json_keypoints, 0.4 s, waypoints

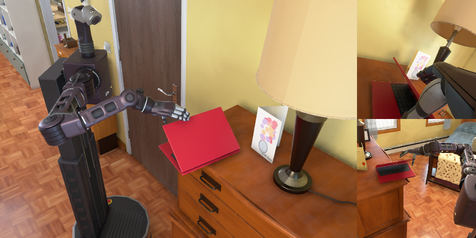R 481 -285 1350, 44 28 -85, 90 -9 44, 81, tips 13 -10 103, 17 89 104, 3 90 105, -11 90 102, -24 88 86. Camera 594 -1233 1998, -9 82 -56, 99 11 0
{"arm": {"points": [427.4, -317.9, 1452.1, 435.6, -279.9, 1328.0, 525.6, -289.1, 1371.9], "thumb": [12.7, -10.5, 103.2], "index": [17.5, 88.8, 104.3], "middle": [3.3, 89.8, 105.2], "ring": [-10.5, 89.9, 102.2], "little": [-23.6, 87.9, 85.7]}}

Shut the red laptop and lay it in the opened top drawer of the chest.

{"arm": {"points": [494.5, -291.2, 1441.9, 487.8, -229.1, 1327.8, 581.8, -255.0, 1352.5], "thumb": [12.6, -10.6, 103.6], "index": [17.7, 88.0, 104.8], "middle": [3.3, 89.6, 105.3], "ring": [-10.6, 89.9, 102.2]}}
